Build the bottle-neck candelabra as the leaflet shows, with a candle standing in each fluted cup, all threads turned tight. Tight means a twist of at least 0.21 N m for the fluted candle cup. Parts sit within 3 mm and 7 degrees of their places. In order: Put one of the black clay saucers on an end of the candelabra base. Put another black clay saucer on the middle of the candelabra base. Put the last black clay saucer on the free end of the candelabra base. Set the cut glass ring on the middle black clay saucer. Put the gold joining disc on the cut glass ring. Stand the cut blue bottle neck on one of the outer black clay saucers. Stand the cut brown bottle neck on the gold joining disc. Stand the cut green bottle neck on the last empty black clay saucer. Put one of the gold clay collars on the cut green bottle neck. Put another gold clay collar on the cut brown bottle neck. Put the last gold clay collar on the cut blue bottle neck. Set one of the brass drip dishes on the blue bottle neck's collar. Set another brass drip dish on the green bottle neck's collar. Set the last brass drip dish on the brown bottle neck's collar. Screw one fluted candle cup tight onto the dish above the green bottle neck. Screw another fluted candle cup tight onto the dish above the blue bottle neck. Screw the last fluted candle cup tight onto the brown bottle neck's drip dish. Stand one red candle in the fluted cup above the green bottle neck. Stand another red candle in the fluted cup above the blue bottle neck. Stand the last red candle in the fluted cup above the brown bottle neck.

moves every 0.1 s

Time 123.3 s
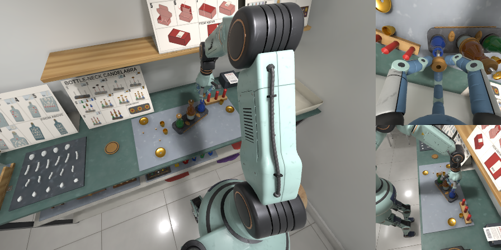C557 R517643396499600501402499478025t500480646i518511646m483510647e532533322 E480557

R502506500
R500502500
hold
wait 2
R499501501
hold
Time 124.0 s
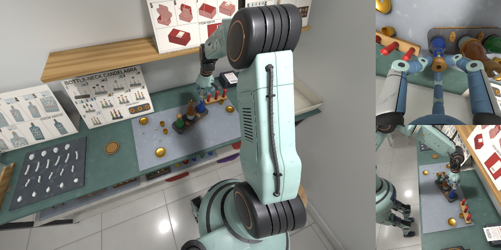C557 R517644396500600501402500479025t500480646i518511646m483510647e531534322 E480557

R499503501
R499505500
R500505500
R500505500
R500505500
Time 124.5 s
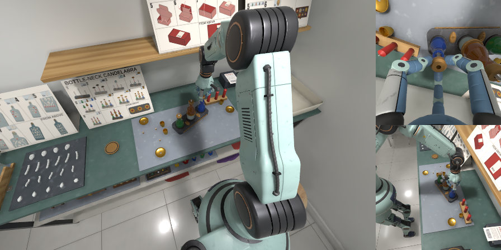C557 R517647396500600501402500479025t500480646i518511646m483510647e531535323 E480557

R500505500
R500506500
R500506500
R500506500
R500505500
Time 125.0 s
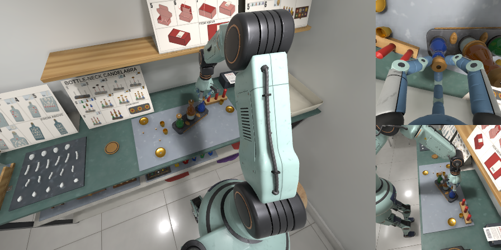C557 R517650396500600501402500479025t500480646i518511646m483510647e531536325 E480557

R500505500
R500505500
R500505500
R500505500
R500506500
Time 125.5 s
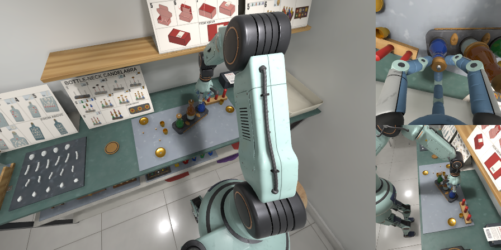C557 R517653396500600501402500479025t500480646i518511646m483510647e531538326 E480557

R500505500
R500503500
R500500500t500512494i483490491m519491490
hold
hold
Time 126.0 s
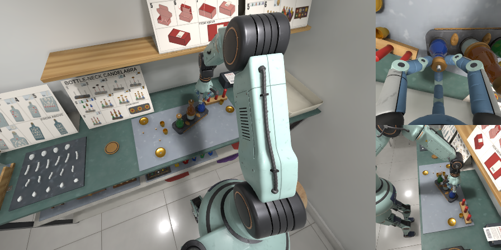C557 R517653396500600501402500479025t500480645i519510646m483510647e531538326 E480557

Rt500512495m518490490
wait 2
Rt500508497i489494495m511494495
Rt500501499i498499499m502499499
Rt500498500i501501500m499501500
Rt500496500i503502500m497502500
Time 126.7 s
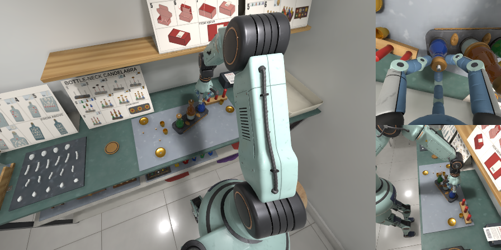C557 R517653396500600501402500479029t500478646i520511646m482511647e531538326 E480557

Ri503502500m497502500
hold
Rm496502500
Rt500499500
R500498500t500490501i508505500m491505500
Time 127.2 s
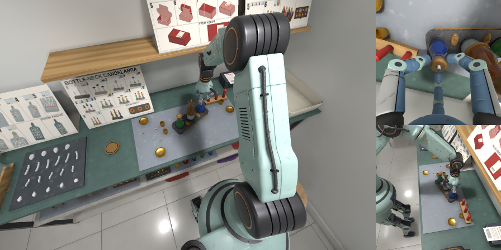C557 R517653396500600501402500479036t500475646i523513646m477514647e531538326 E480557

R501494500t500482501i515509500m485509500
R507490500
R518487502t500490500
R530487503500501500500
R540493504500503500500
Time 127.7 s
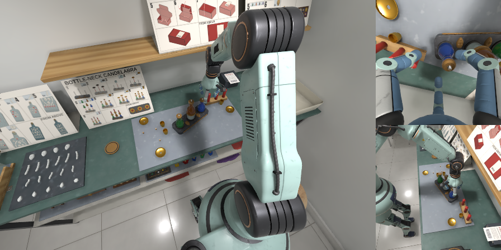C557 R527647397499600501402500480070t500457647i537522647m463522647e535535324 E480557

R547501506499507500500
R548511507499512500500
R546520507500515499500
R543526506500517499500
R540531505500517500500
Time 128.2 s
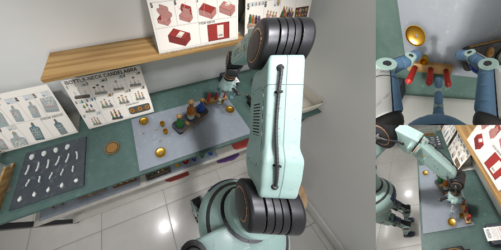C557 R552657401499600500400499505071t500457647i538522647m463522647e546540329 E480557

R538534504500515500500
R535534502500512499500
R529534500
R521530500
R512522500
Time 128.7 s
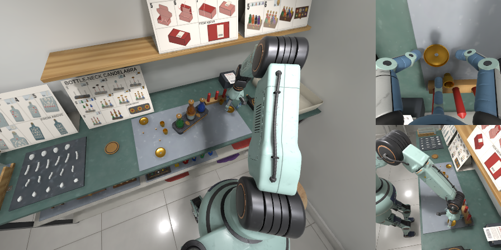C557 R567675401500600499402500519071t500457647i538522647m463522647e555552337 E480557

R505512500
R501505500
R500501500500501500500
R500500500
hold
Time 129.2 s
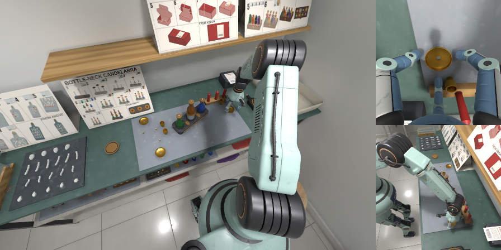C557 R568677402500600499402500520071t500457647i538522647m463522647e556555338 E480557

R500502500
R500507500501500500500
R499511501t500505500i496498500m504497500
R500512501
R500510501t500505500i496498500m504497500
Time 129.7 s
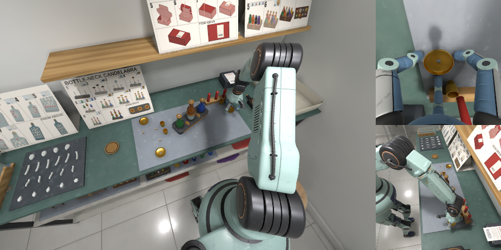C557 R568681402500600500402500520064t500461647i535520647m465520647e556557339 E480557

Rt500505500i496497500m505497500
Rt500505500i496497500m505497500
R500500499t500506500i496497500m505497500
Rt500501500i499500500m502499500
Rt500505499i494497499m507496498
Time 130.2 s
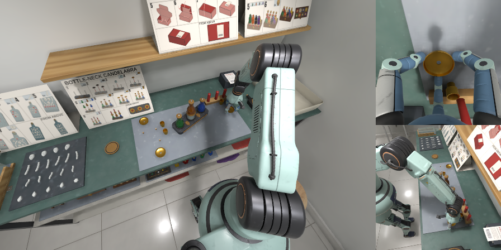C557 R568682402500600500402500520056t500465647i532519647m469518647e556558340 E480557

Rt500510497i488493496m513492495
Rt500515495i482489494m519489493
Rm517490493
Ri483490494
Rt500513496
R500498500
